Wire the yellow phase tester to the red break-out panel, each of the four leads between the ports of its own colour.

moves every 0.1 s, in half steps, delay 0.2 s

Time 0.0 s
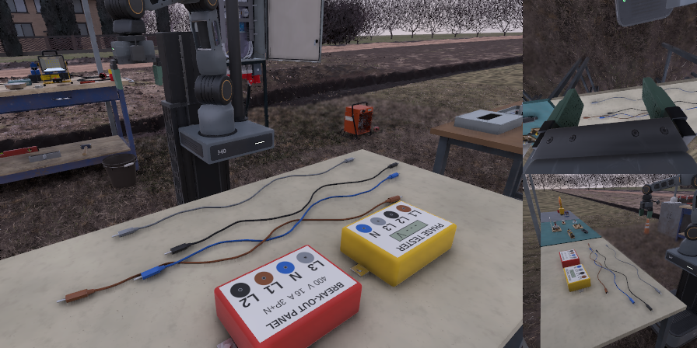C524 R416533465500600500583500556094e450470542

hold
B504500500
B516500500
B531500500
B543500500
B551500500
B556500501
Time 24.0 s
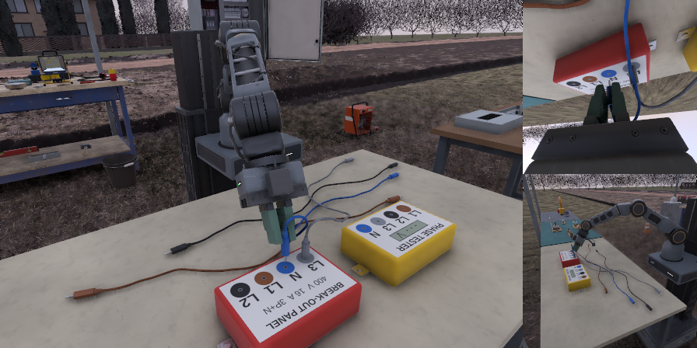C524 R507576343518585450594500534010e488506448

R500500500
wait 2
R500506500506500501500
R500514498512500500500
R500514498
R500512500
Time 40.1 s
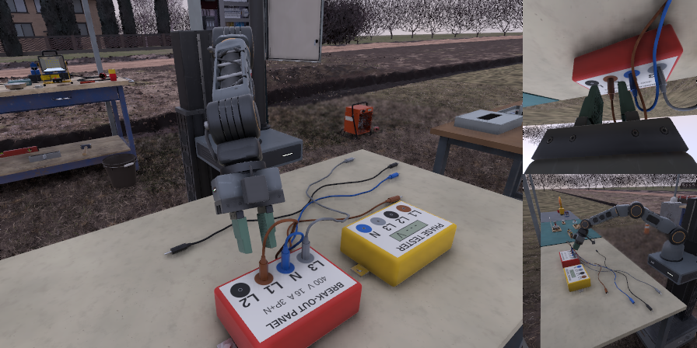C524 R497576341515587452592505538026e484509446

R479466527509476528500
R475470528509476530500
R470474529511476530500
R466480530511478528500
R464486530509478528500
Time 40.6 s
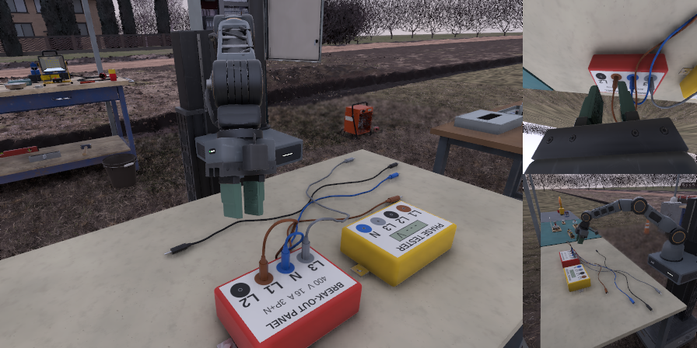C524 R492566348500592462577524559026e484502450

R462492530509476528500
R460498527509476530500
R461504525509478530500
R461506523509478528500
R461508521509476528500
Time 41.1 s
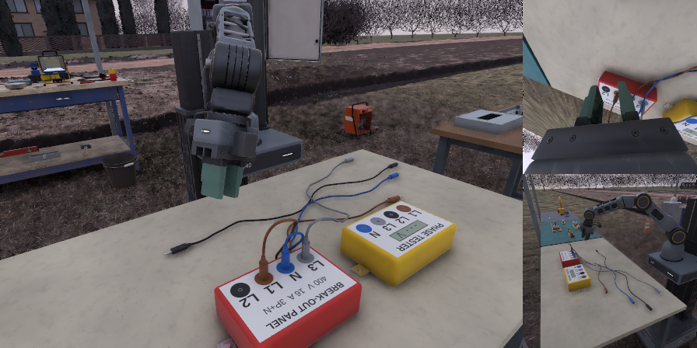C524 R481562356482593468553536577026e484497455

R461510521509476530500
R461512521509478530500
R461512521509478528500
R464516520511476528500
R466518518509476530500
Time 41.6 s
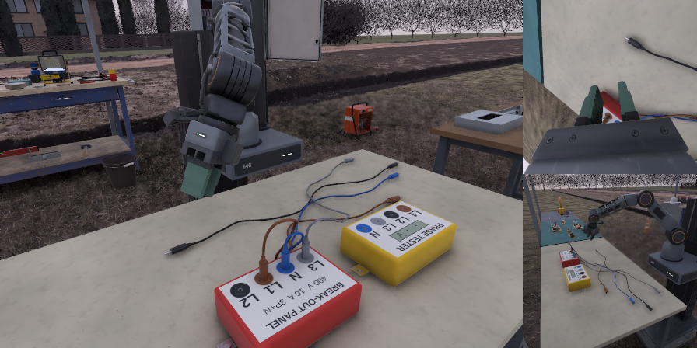C524 R471565363464588470523539589026e483493458

R468522519509476530500
R470526517509478528500
R475532514509478528500
R479536512509476530500
R484538509509476530500
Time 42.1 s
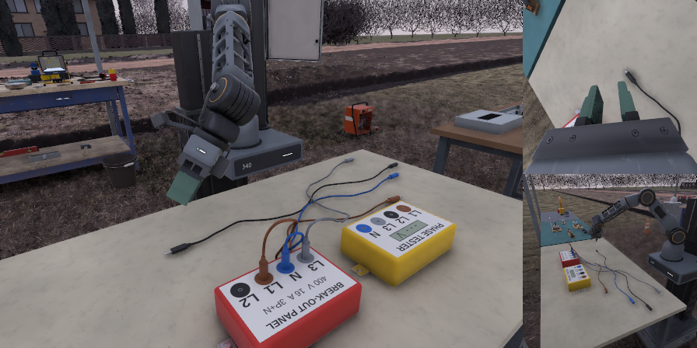C524 R461570368448579468492533594026e483492460

R489538506509476530500
R493542503509476528500
R496544501509478528500
R498538498509478530500
R503532496507476528500
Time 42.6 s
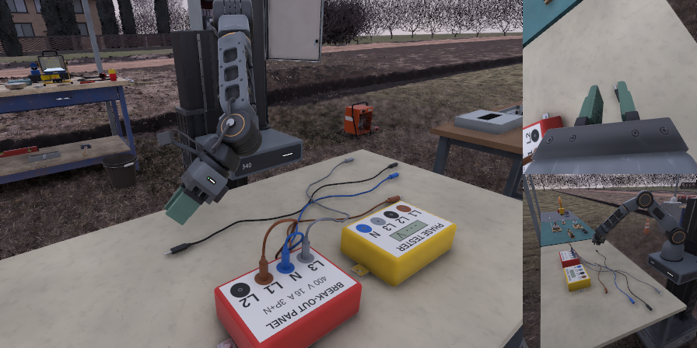C524 R457581371436566461462518591026e484495456

R504522499506480521500
R502514500505488517500
R500506498502494509500
hold
hold
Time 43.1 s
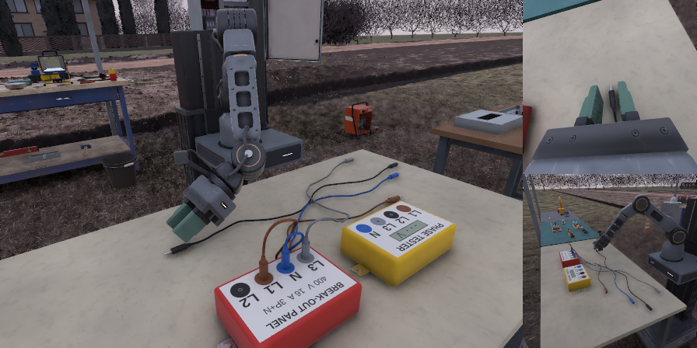C524 R458589370430553452444501583026e486500452

hold
hold
R500518502500500500494
R502532502500502500500
R502530500
R502520498
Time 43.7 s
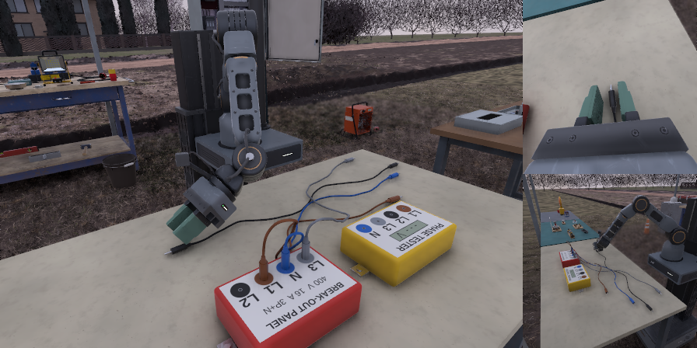C524 R458591370430553452443500582026e486501451

R500510500
hold
hold
R500502500500500500479
hold
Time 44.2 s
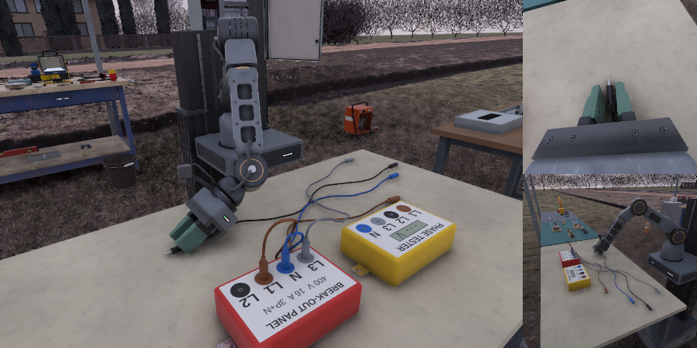C524 R458596370430553453444500583020e487504449

hold
hold
hold
hold
R500490500497506493500
R500480498495512485500
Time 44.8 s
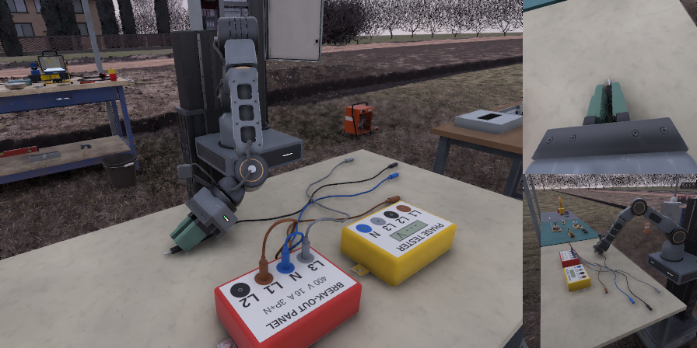C524 R458596370430553453444500583010e487504449

R498468498492518476500
R498460500493522472500
R500454498491524472500
R503454496491524472500
R505456493491524470500
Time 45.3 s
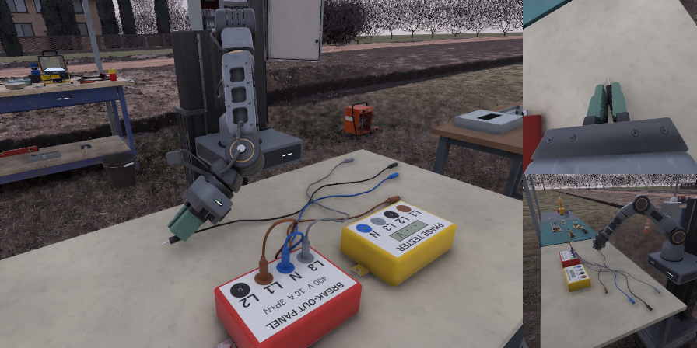C524 R458588370434563459459514590010e485500452

R508456491491524470500
R510458488491524472500
R513460484491524472500
R516464481491522472500
R518468477491522470500
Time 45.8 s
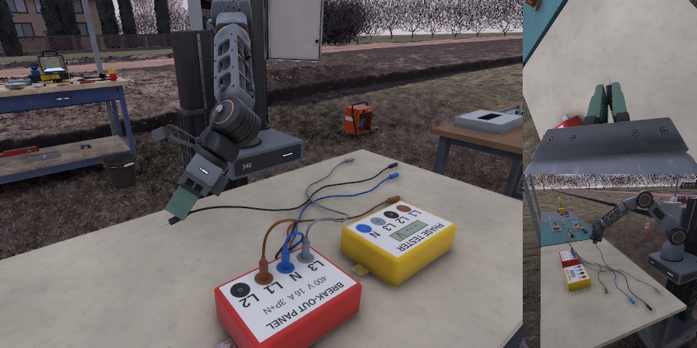C524 R460576367445577467487531594010e483494457

R521472473491524470500
R524478470491524472500
R529484467491524472500
R529488465491524472500
R529494465491522472500
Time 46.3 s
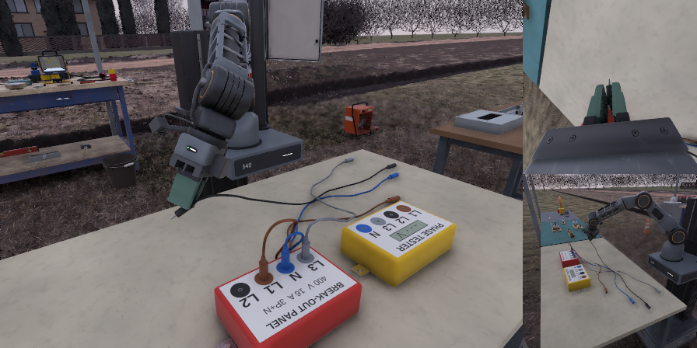C524 R466568360460587471518538591010e482496455

R529498465491522472500
R531500465491524470500
R531502463489524470500
R531504463489524472500
R531504463491522472500
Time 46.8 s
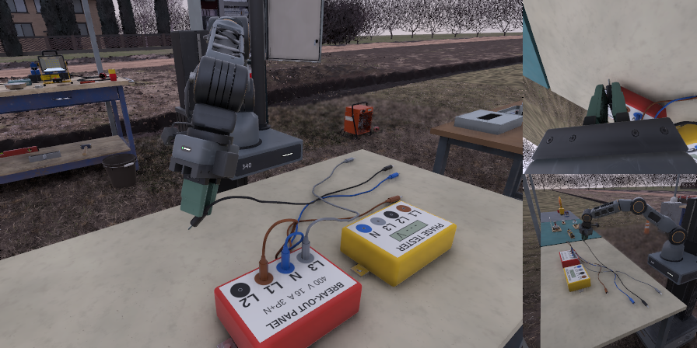C524 R473567351477593470545537581010e482504449

R534504461491522472500
R534504461491524472500
R534506461489524470500
R533508463489524470500
R528516469491522472500
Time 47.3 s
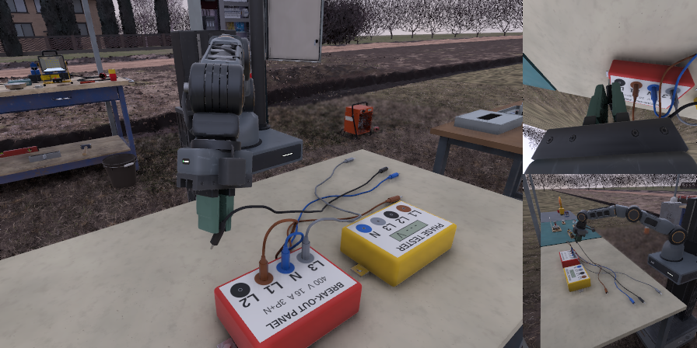C524 R483568339497593464574526562010e482516442

R525524474491522472500
R518528481489524472500
R510526490491522472500
R507520497492518476500
R504514501495514483500
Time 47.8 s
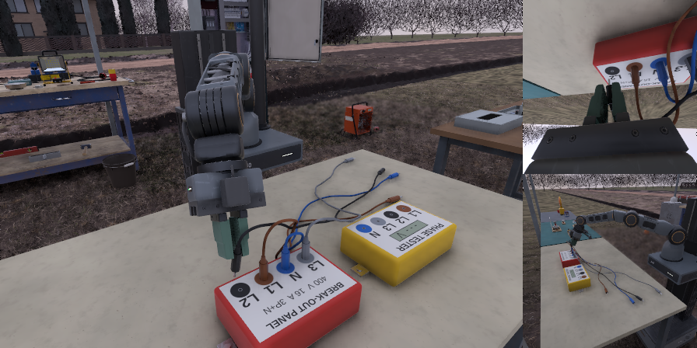C524 R490574332512588454591509542010e481524439

hold
R500502500498502498500
hold
hold
hold
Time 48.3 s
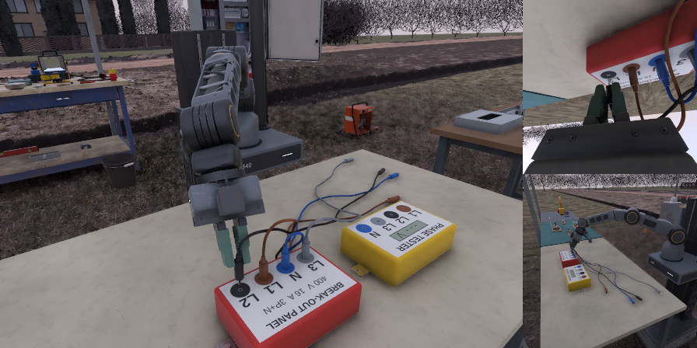C524 R490576332518585450594500533010e480520441

hold
R500504500
R500508500
R500510500
R500510500
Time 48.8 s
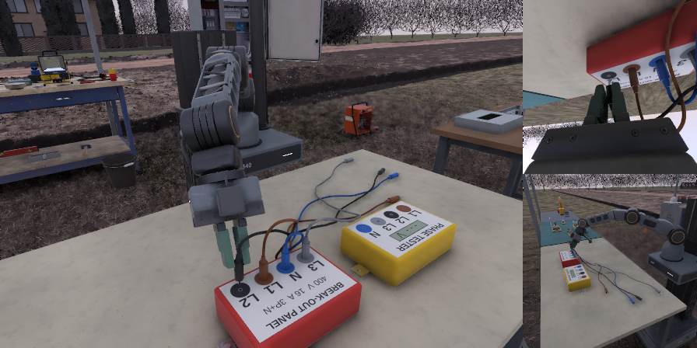C524 R490577332518585450594500533010e480520440

R500512500
R500516502
R500522502502500500500
R500530502
R500532502506500503500
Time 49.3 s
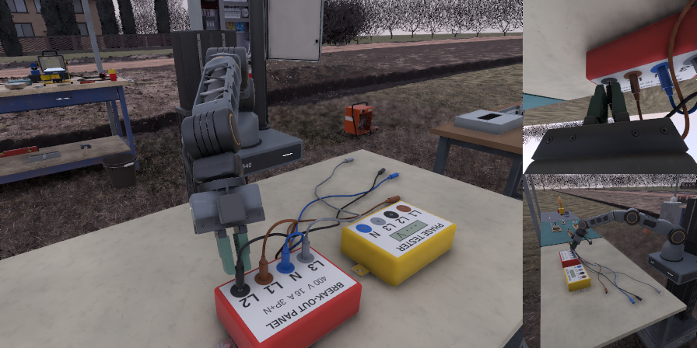C524 R490579332518584449594500533010e480520440

R500534502508500503500
R500534502
hold
hold
R500512502504500501500
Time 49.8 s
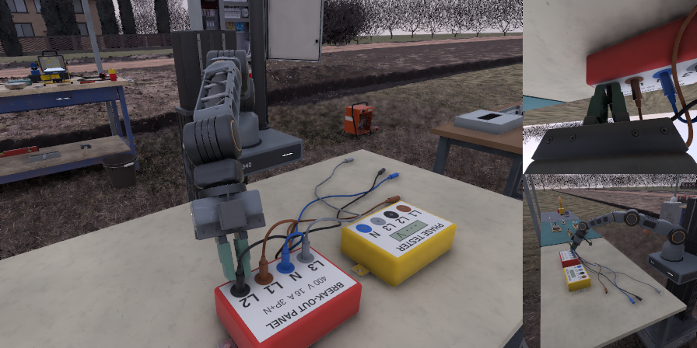C524 R490582332517585449594501533010e480522440

R500500502502500500500
R500498502
R500496502
hold
hold
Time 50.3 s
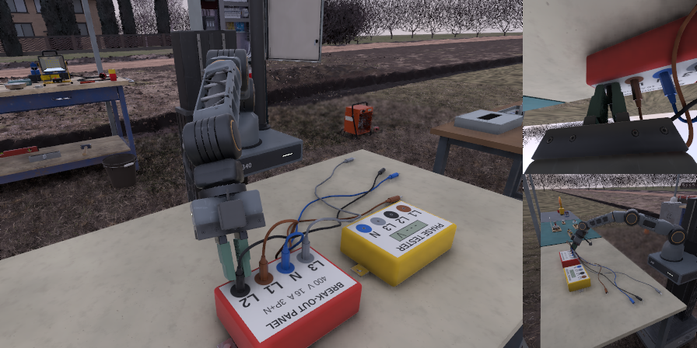C524 R490582332517585450594501533010e480522440

R500496502500500500516
hold
hold
hold
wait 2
R497488506
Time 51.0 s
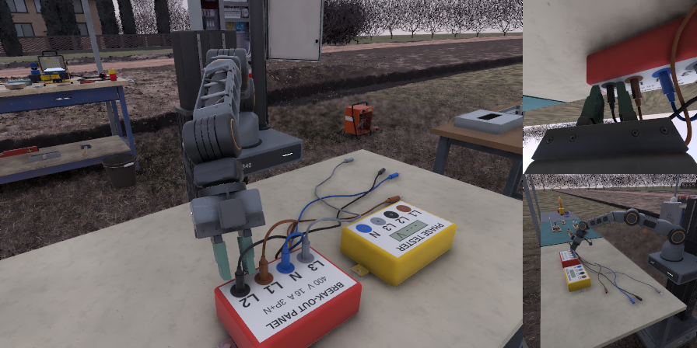C524 R490581332517585450594501533026e480521440

R492468519
R490446533504502499500
R486430542511506496500
R487420550517510495500
R491416559521514494500
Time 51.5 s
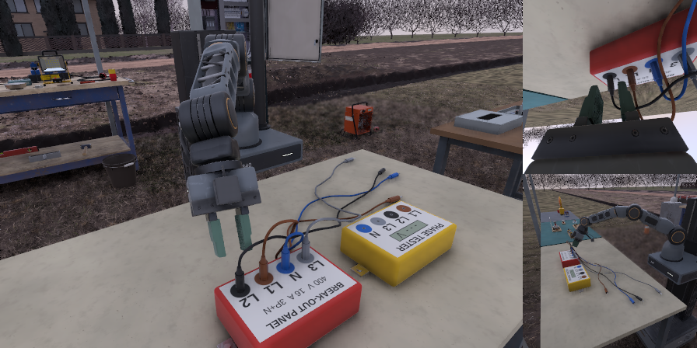C524 R489575336517585451595500533026e480513443

R505422570526516493500
R526438578526516491500
R548460582526516491500
R564486581528518493500
R575502579528518493500
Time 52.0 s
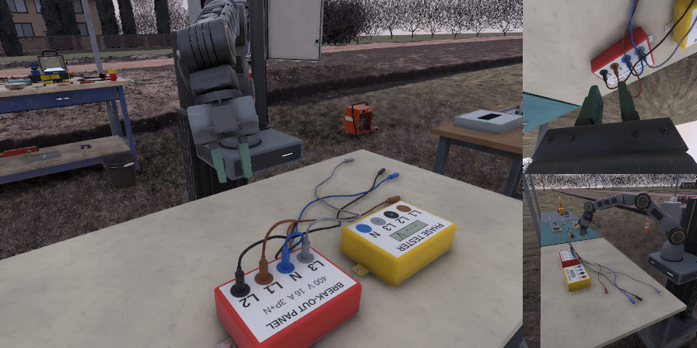C524 R491553355519593468598486517026e480497454

R578512575528516491500
R580514576528516491500
R580516574528516491500
R580514574526516491500
R578514573526516491500
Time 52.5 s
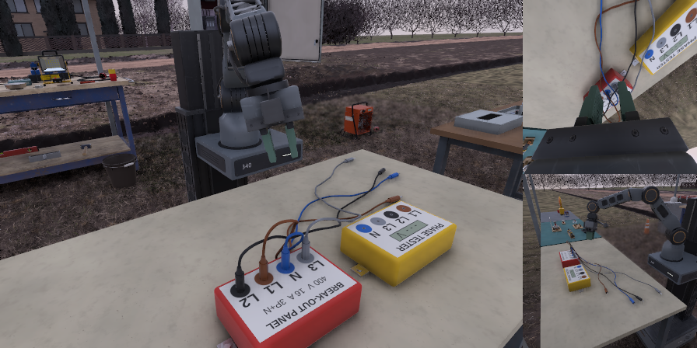C524 R512554376522597489597477497026e486488464

R578514571526516491500
R579514569526516493500
R578512571526516493500
R578514571526516491500
R578514571528516491500
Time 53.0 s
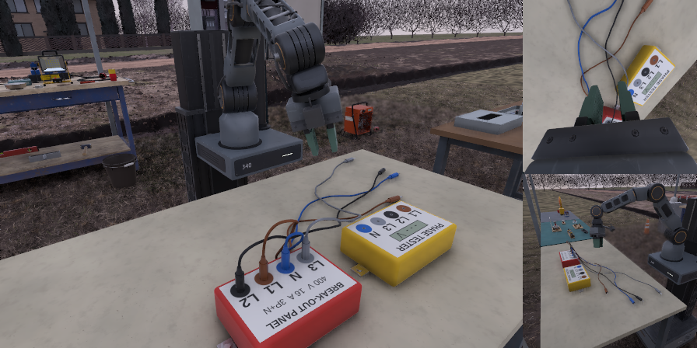C524 R534558396530595508593473475026e493485469

R579514569528516491500
R579514569526516491500
R576514571526518491500
R575512569526518491500
R577512569524516490500
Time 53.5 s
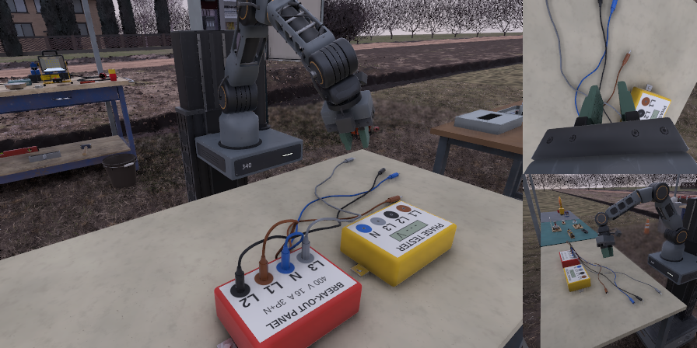C524 R554561414539589524586474456026e499485473

R579514569524516490500
R577514569526516491500
R575518567526516491500
R573524564526516491500
R568540559526516491500
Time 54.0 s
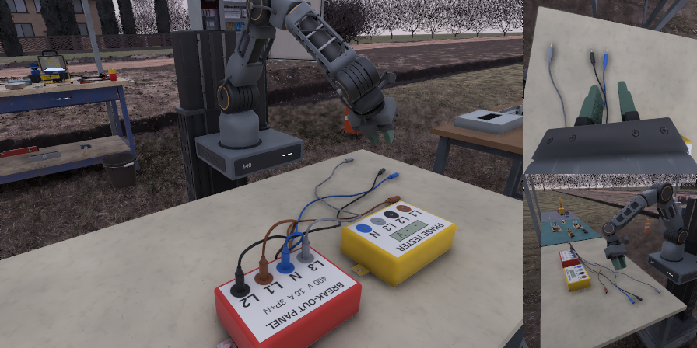C524 R577565435553576538574481435026e506485476

R556562549526516491500
R541574532524518490500
R524574515524518490500
R509564504522514492500
R502546498517510495500
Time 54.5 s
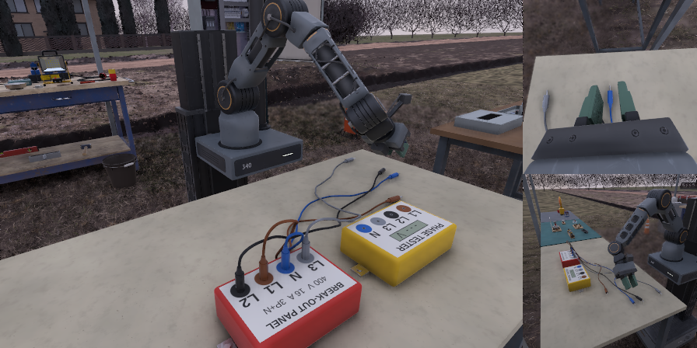C524 R593580448565561545561493421026e516492474

R500526498511508496500
R498510498
hold
hold
R500500500
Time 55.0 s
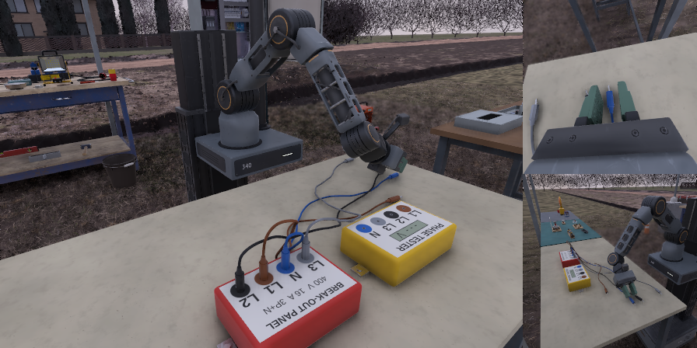C524 R593589448571553547555500416026e520500468

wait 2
R497510504
R495518507500500500494
R495522505
R498524502
R500520500
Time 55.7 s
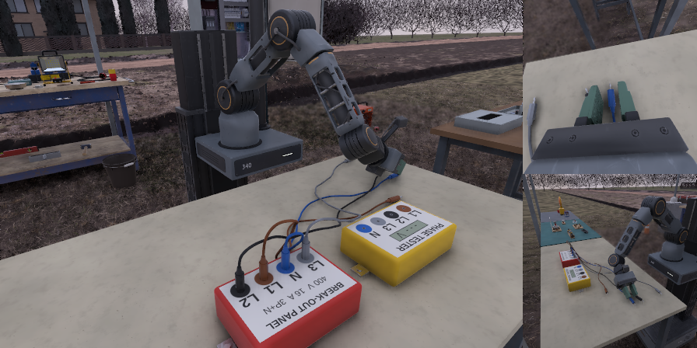C524 R592591449571553547555500416026e520500468

R500512500
R500506500
hold
hold
R500500500500500500479
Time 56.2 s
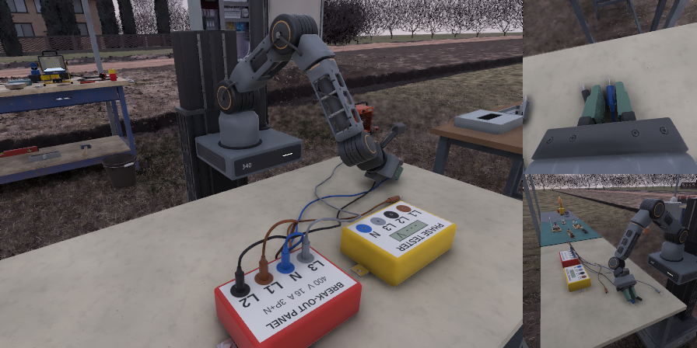C524 R592595449571553547555500417020e521503466

hold
hold
hold
hold
hold
hold
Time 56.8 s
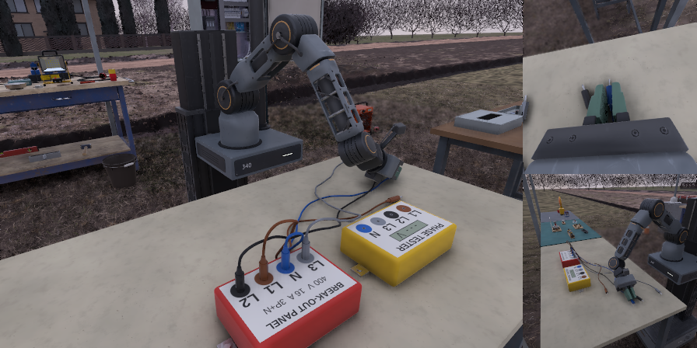C524 R592595449571553547555500417010e521503466

hold
R496484497492494501500
R495468495484488501500
R493452495477482502500
R492442490473478503500
R487436483471476503500
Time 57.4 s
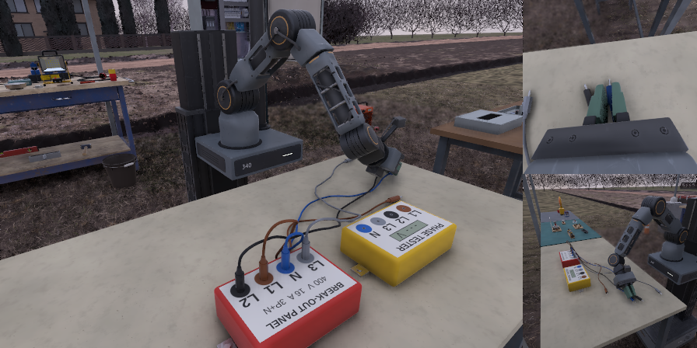C524 R591591448568557546560494420010e520500468

R484434479469476502500
R479438472469476502500
R476444463471476503500
R474454454471476503500
R471464450471476503500
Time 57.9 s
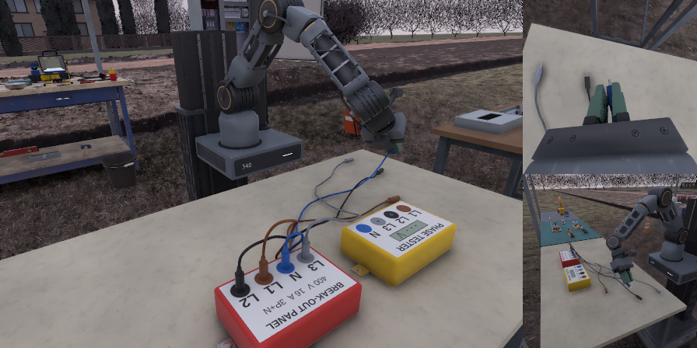C524 R587573442556572542577475441010e514490474

R466472443469476502500
R464482440471476501500
R463492436471476501500
R463500436469478502500
R463502436469478502500
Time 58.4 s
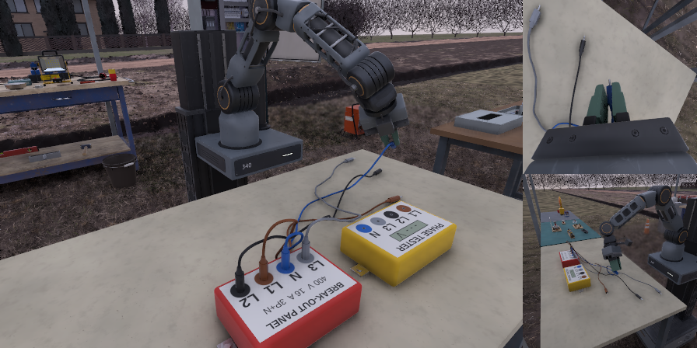C524 R578565427545583532588464469010e509488474

R463502436469476502500
R461504434469476502500
R461504434469476502500
R461504434471478503500
R463504434471478503500
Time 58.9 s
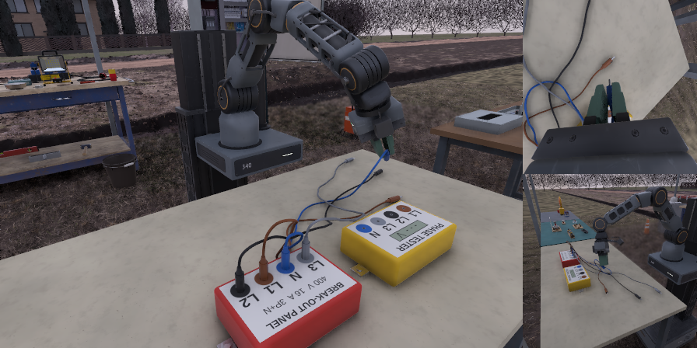C524 R567566409538591515592461502010e507490470

R464504432469476502500
R462504432469476502500
R461504434469478502500
R462502432469478500500
R462502432469476500500
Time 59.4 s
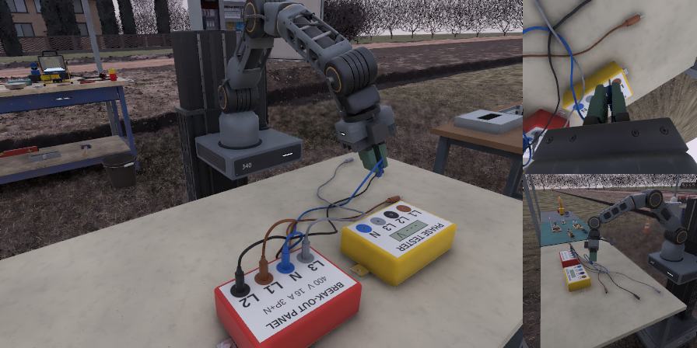C524 R557567393534594499590468530010e504492465

R464504430469476502500
R465510435469476502500
R470518444469476502500
R479526460469478502500
R486532475471478503500
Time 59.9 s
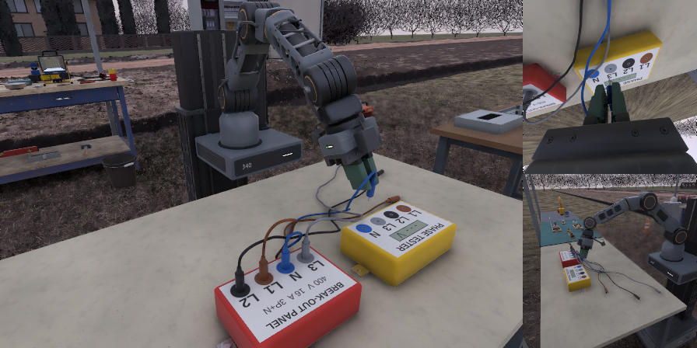C524 R546569372536591478579484559010e500496459

R492528488477482502500
R497520495484486501500
R500510498
hold
R500500500500500500500
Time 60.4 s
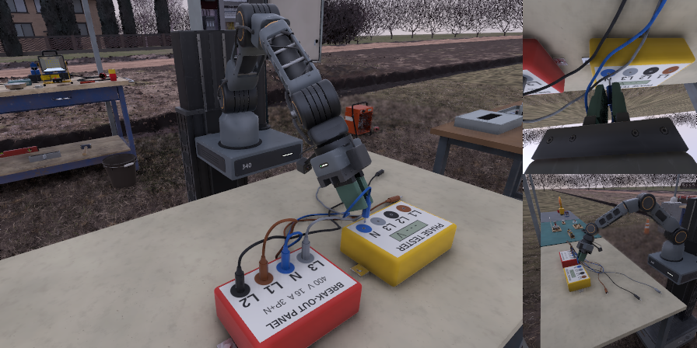C524 R543576367539585465568500574010e498497458

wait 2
R500506502
R500512502
R500514500
R500512500
R498512500
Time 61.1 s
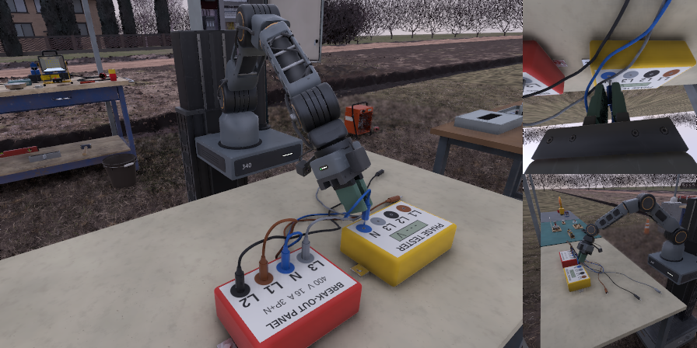C524 R543577367539585465567500574010e499498457

R498516502
R498522502
R498530502
R498530502503500505500
R500534502505500505500
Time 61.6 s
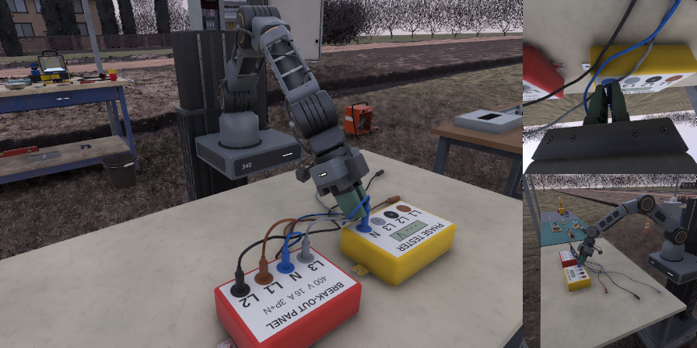C524 R543580367539585464567500574010e499499456

R500534502507500505500
hold
hold
R500512502504500503500
R500500502502500500500
